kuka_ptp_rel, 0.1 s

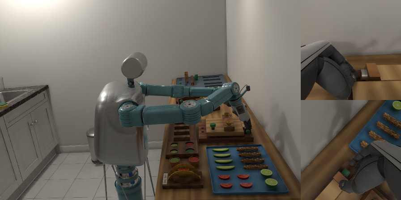R joints 103 19 -79 58 -110 88 -44, 709 -146 109, 34 53 -77, 7 -83 -55, 29, tips 15 26 125, 16 86 125, 5 54 103. L joints 88 12 -70 45 79 -42 46, 747 27 53, 0 -67 -74, -99 -8 7, 0, tips 21 -44 80, 18 -46 124, 6 -44 75. Torso joints 220. Base. Camera 228 -1480 734, -2 95 -31, 99 -2 -11

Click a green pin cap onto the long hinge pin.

R: PTP_REL {A1 -1.04, A2 2.19, A3 0.70, A4 1.79, A5 0.47, A6 -3.22, A7 -5.24}
R: GRIP(18.6)
R: SET_index({index_x 0.3, index_y -3.1, index_z 0.0})
L: PTP_REL {A1 0.01, A2 -0.04, A3 0.00, A4 -0.05, A5 0.00, A6 0.00, A7 -0.02}
